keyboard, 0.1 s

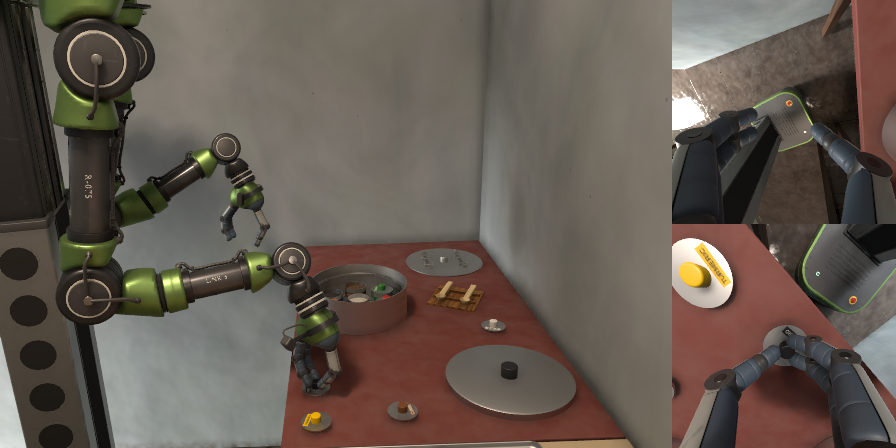R -57 623 970, -5 100 5, -78 -7 63, 6, tips 0 -11 144, 12 12 146, -12 12 146. L -259 484 1434, -16 98 7, 92 18 -34, 58, tips 0 38 145, 12 -37 147, -12 -37 147. Base. Camera 1448, -1 30 95, 100 3 0

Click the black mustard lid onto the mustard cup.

R> r9 x6
